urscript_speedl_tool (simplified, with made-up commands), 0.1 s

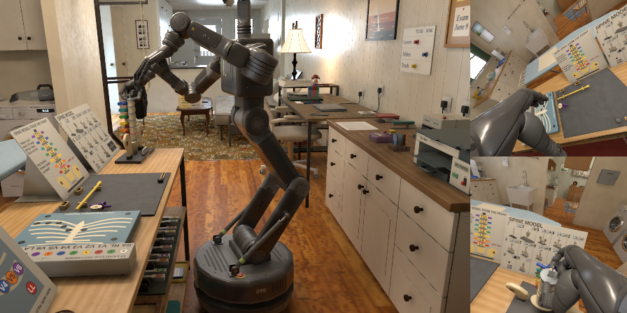R -519 249 1906, -5 88 -47, -100 -2 8, 15, tips 17 26 107, 17 66 108, 6 45 63, -10 43 56, -22 42 50. L -275 125 1359, 2 100 -3, 96 -1 29, 96, tips 15 12 123, 21 -106 124, 4 -106 125, -13 -107 122, -28 -104 102. Base. Camera 1297, 0 27 96, 100 2 0

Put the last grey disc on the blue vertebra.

right: speedl(in_tool([0.004, 0.002, 0.001, 0.00, 0.00, 0.00]), a=5)
right: rq_move(220)
right: set_thumb([0.000, -0.015, 0.005])
right: set_index([0.000, 0.025, 0.010])
right: set_middle([0.000, 0.000, 0.000])
right: set_ring([0.000, 0.000, 0.000])
right: set_little([0.000, 0.000, 0.000])
left: speedl(in_tool([0.000, 0.000, 0.000, 0.00, 0.00, 0.00]), a=5)
left: rq_move(0)
left: set_thumb([0.000, 0.000, 0.000])
left: set_index([0.000, 0.000, 0.000])
left: set_middle([0.000, 0.000, 0.000])
left: set_ring([0.000, 0.000, 0.000])
left: set_little([0.000, 0.000, 0.000])
set_base([0.000, 0.000, 0.00])
